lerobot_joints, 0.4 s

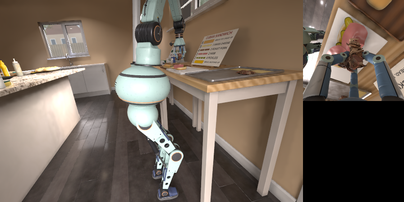R joints -46 17 117 -8 42 52, 284 302 983, 0 -1 -100, 100 -1 0, 16, tips 0 -16 146, 12 9 144, -14 10 144. Torso joints 289. Base. Camera -184 -825 1028, 16 93 -32, 98 -20 -9
{"j1.pos": -46.2, "j2.pos": 16.8, "j3.pos": 117.0, "j4.pos": -7.9, "j5.pos": 41.8, "j6.pos": 52.2, "grip.pos": 12, "thumb_x.pos": 0.0, "thumb_y.pos": -16.3, "thumb_z.pos": 145.7, "index_x.pos": 12.4, "index_y.pos": 9.0, "index_z.pos": 144.2, "middle_x.pos": -13.6, "middle_y.pos": 10.4, "middle_z.pos": 144.1, "t1.pos": 288.8, "forward.pos": 0.0, "left.pos": 0.0, "turn_left.pos": 0.0}

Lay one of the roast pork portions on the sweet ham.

{"j1.pos": -49.9, "j2.pos": 22.6, "j3.pos": 116.2, "j4.pos": -8.4, "j5.pos": 36.9, "j6.pos": 56.3, "grip.pos": 1, "thumb_x.pos": 0.0, "thumb_y.pos": -10.9, "thumb_z.pos": 143.2, "index_x.pos": 10.4, "index_y.pos": 6.4, "index_z.pos": 142.8, "middle_x.pos": -11.4, "middle_y.pos": 6.9, "middle_z.pos": 142.6, "t1.pos": 288.8, "forward.pos": 0.2, "left.pos": 0.0, "turn_left.pos": 0.0}
